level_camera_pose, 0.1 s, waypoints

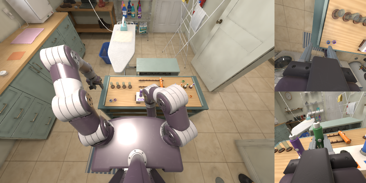R 115 716 409, 0 0 100, 100 0 0, 25. L -327 660 417, 0 100 0, 100 0 0, 52. Base. Head 0 60. Camera 850, 0 87 50, 100 0 0
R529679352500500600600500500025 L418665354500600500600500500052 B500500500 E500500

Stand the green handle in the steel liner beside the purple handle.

R529680352500501600600500500020 L418665354500600500600500500051 B500501500 E502499
